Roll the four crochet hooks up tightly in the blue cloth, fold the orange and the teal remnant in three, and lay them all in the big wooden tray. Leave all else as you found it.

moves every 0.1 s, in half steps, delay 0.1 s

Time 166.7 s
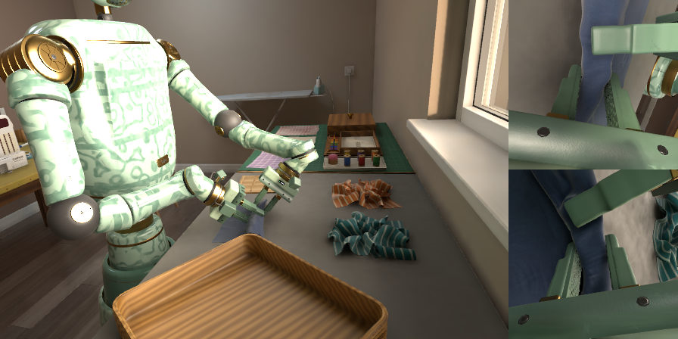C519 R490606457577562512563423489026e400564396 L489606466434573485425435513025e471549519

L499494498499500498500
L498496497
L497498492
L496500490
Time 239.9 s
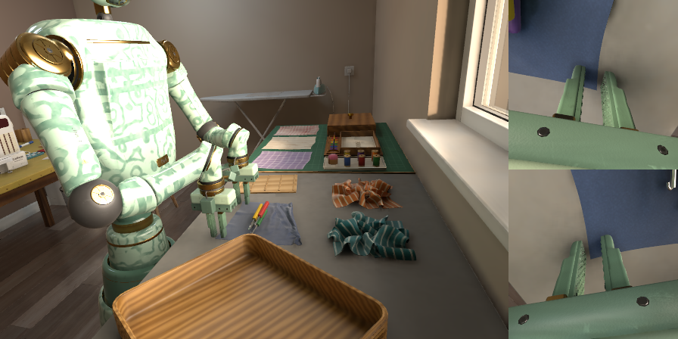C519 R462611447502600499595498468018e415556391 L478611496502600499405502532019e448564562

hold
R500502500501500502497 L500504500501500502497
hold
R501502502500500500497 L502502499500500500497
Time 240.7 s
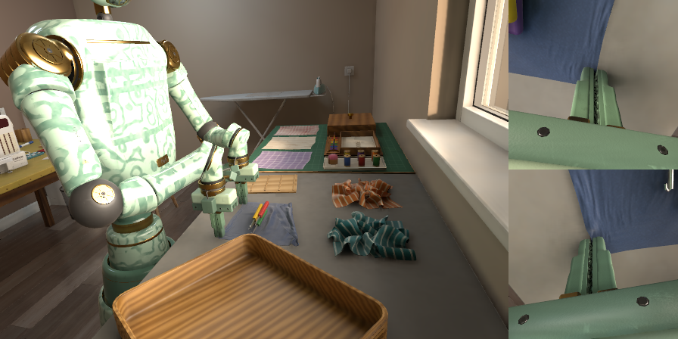C519 R463611447502600500595498468002e415556391 L479611495502600499405502532002e449564562

hold
hold
hold
hold
R500500500500500500495 L500500500500500500495
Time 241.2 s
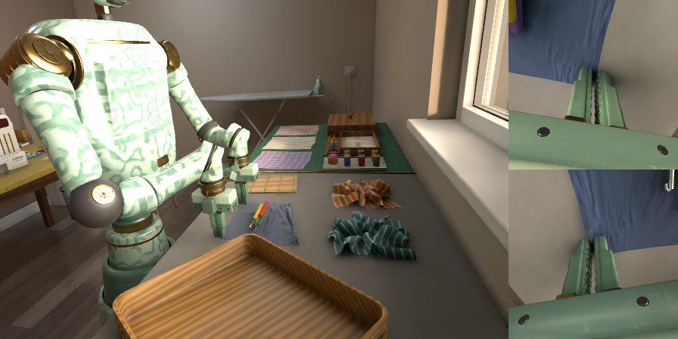C519 R463611447502600500595498468006e415556391 L479610495502600499405502532006e449564562

hold
hold
hold
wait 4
R500498500 L500498500
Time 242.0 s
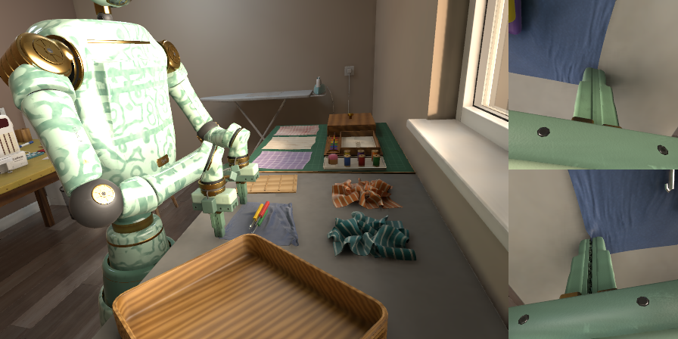C519 R463611447502600500595498468002e415556391 L479610495502600499405502532000e449564562

R502494499 L502494499501500502500
R503490498499500503500 L504490500
R504486500 L504488500501500502500
R504486500 L503486498
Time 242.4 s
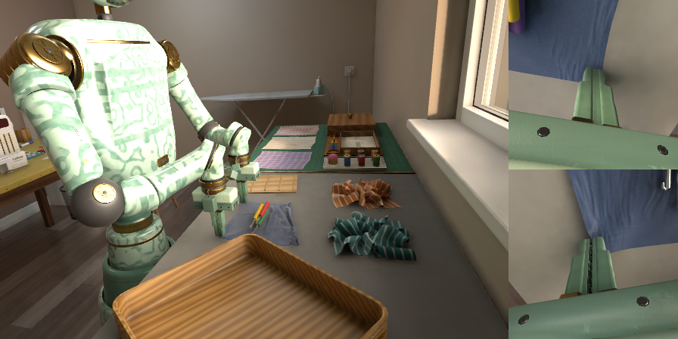C519 R463609447501600499595499468002e416556391 L479609495501600500405501532000e450564561

R506486498 L505486497
R506486498501500502500 L505488497
R506488498 L508488497
R506490498 L506488498501500502500
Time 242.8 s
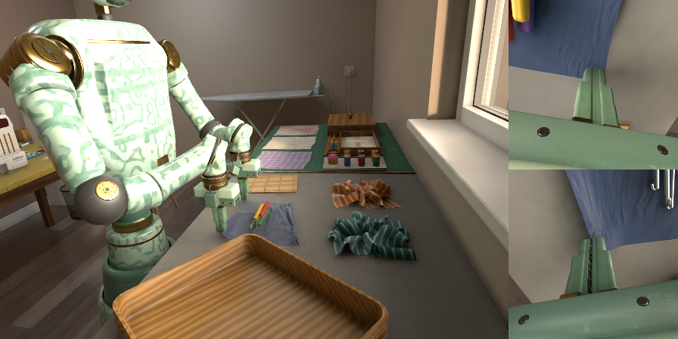C519 R464606447500600500595500468002e418555391 L481607495501600500405501532000e451563560

R506490498 L505490497
R504492500 L503492498
R500494500 L502494499
R500498500
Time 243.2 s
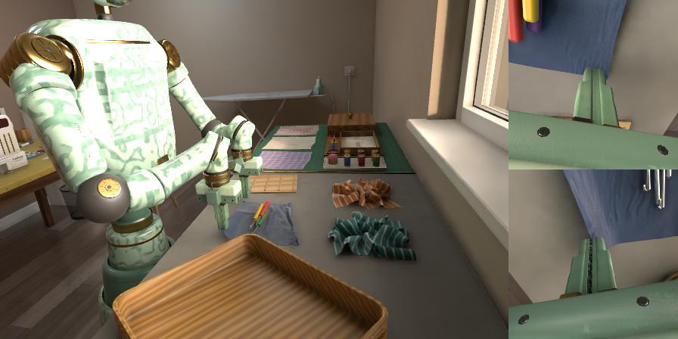C519 R466604446500600500595500468002e419554391 L482605494500600500405500532000e453562559

hold
hold
hold
L494502499500500500510
L490504499498500501516
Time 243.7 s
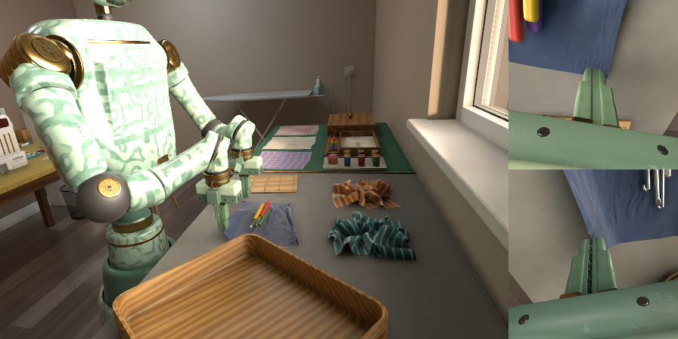C519 R466604446500600500595500468002e419554391 L482604494500600500405500532000e453562559

L488506500
L489506502499500498505
L492508503
L494508502
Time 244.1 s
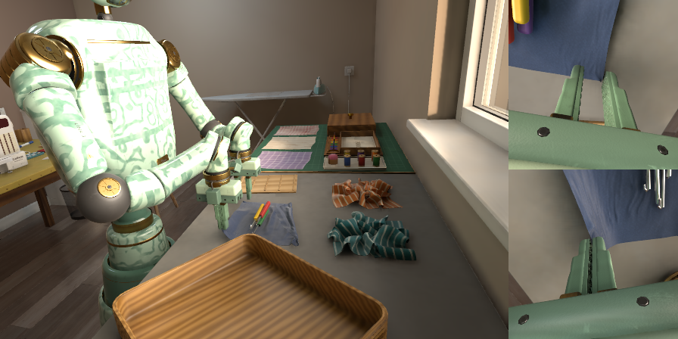C519 R466604446500600500595500468002e419554391 L480606494500600499405500532021e452563560

L497510499
L498510501
L498512501
L498512501499500498500
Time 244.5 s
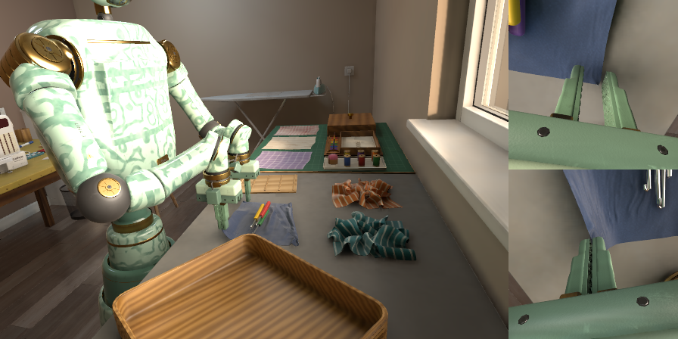C519 R466604446500600500595500468002e419554391 L479608494500600500405501532021e451563560

hold
hold
hold
L500500500
L500502500
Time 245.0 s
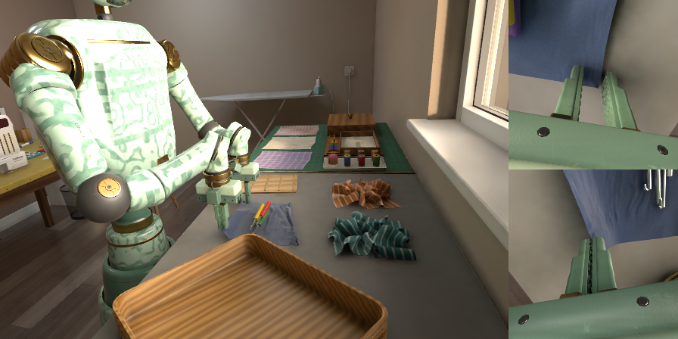C519 R466604446500600500595500468002e419554391 L479609494501600499405501532021e450564561

L500504500
L500504500502502499500
L500504500
L500500500500500500500
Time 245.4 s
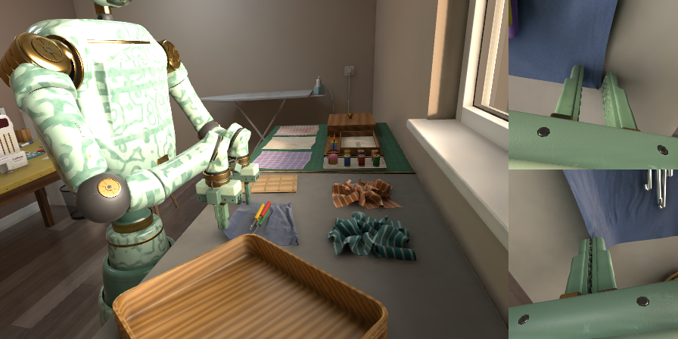C519 R466604446500600500595500468002e419554391 L479610494502600500406502533021e450564561

hold
hold
hold
L500502500
hold
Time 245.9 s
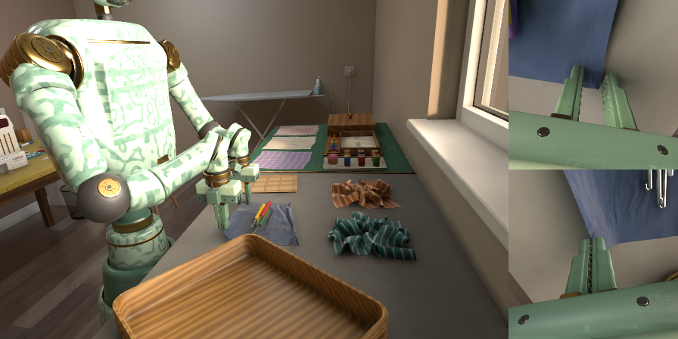C519 R466604446500600500595500468002e419554391 L479610494501600500405501532021e450564561

L497504499
hold
L498504501
hold
L500504500501500502495
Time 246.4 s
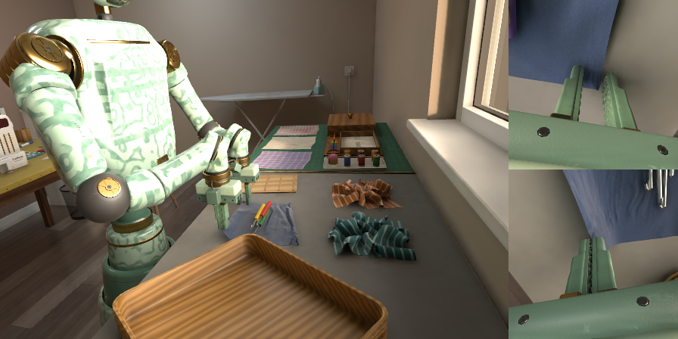C519 R466604446500600500595500468002e419554391 L479611494502600500405502532021e450564561

hold
L502504499500500500497
hold
L502502499500500500497
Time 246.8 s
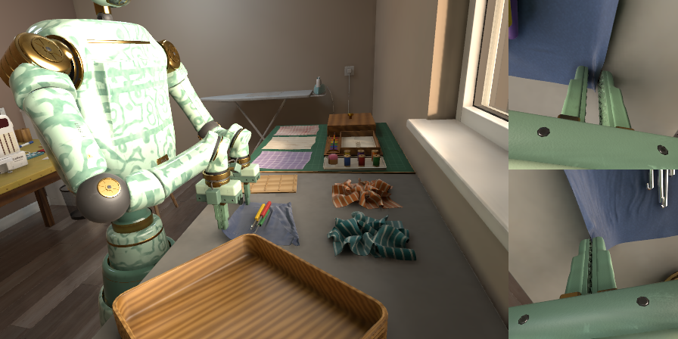C519 R466604446500600500595500468002e419554391 L479611494502600500405502532013e450564560

R500498500 L503502498
L503504498500500500497
hold
L503502501500500500495
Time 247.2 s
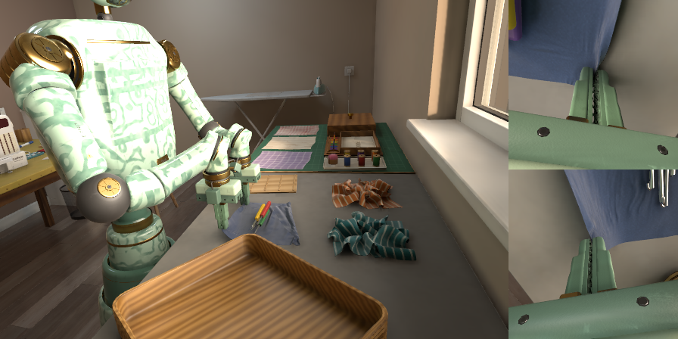C519 R466604446500600500595500468002e419554391 L480611494502600500405502532004e450564560

hold
L503504501
hold
hold
hold
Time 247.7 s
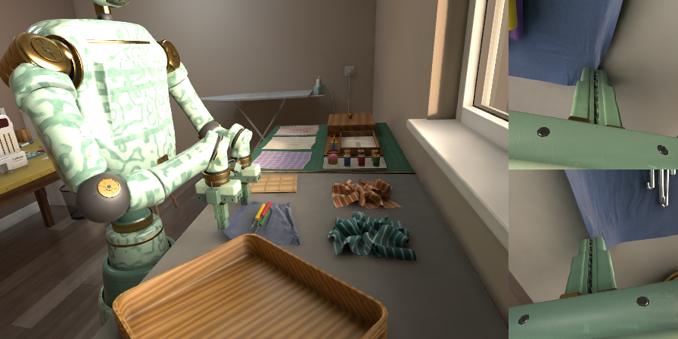C519 R466604446500600500595500468002e419554391 L480611494502600500405502532001e451563560

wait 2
L504496500501500502500
L506488498
R503496498501498502500 L510480496499498503500
R506492498 L511472495500498504500
R510488496502500503500 L515470493502500506500
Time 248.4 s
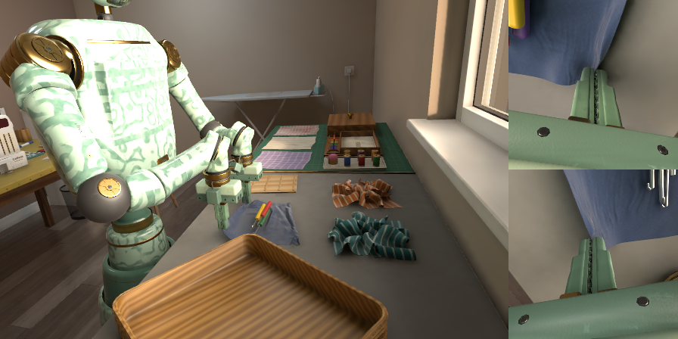C519 R466604446500600500595500468002e419554390 L482608494501600500405501532001e452563559

R512484497502500506500 L517470494503500508500
R516480495503500508500 L518474495503500508500
R520480494504500510500 L520476494503500508500
R522482493504500510500 L522480493504500510500
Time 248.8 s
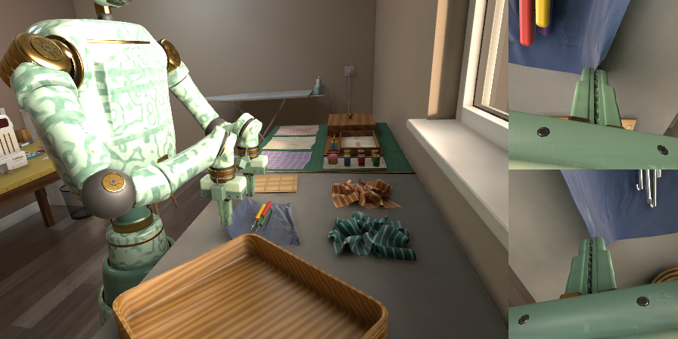C519 R469601445496600502595505468002e423551390 L485602492495600501405495532001e458561556

R523484492503500512500 L523482492503500512500
R525486491504500514500 L523484492504500514500
R528486492504500514500 L525486491504500514500e546468483
R527490490505500511500 L525490491503500512500e541468483
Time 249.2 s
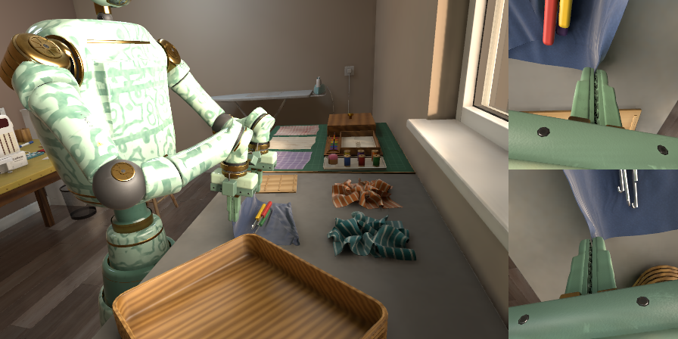C519 R474597444487599504594514469002e428547391 L490598491487599504406486531001e466556552

R527494490505500511500 L526494493503500512500e531476478
R527500490504500514500 L525498491504500514500e525484468
R528504492505500516500 L527502490505500516500
R528508492505500516500 L525506491505500516500
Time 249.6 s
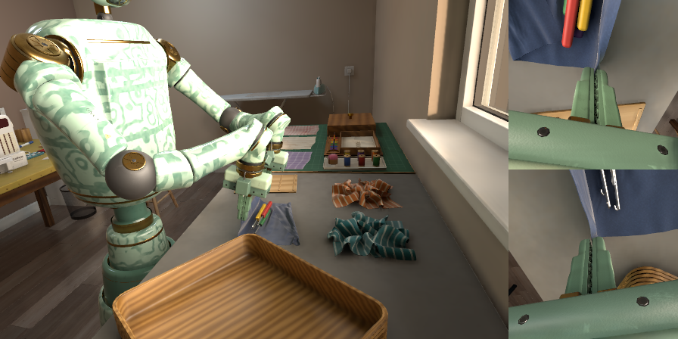C519 R480596442477597508592524470001e434544394 L496597489477597507408476531001e473551547

R525510491505500516500 L523510492505500516500
R522512493504500514500 L520512494505500516500
R517516494504502514500 L517514494504500514500
R515520493505502516500 L514518496506500513500
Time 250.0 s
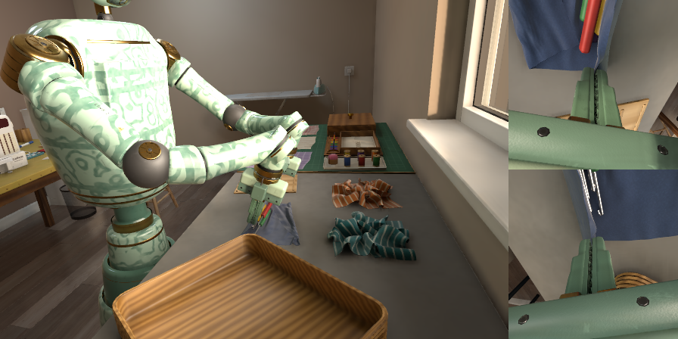C519 R485599440465593512588536471001e440542400 L501599487465593511412463529001e477547538

R511522495504500514500 L510520496506500513500
R508522497503500512500 L506520498505500511500
R503518498503500508500 L503520501504502510500
R500516500502500506500 L500516500502502506500
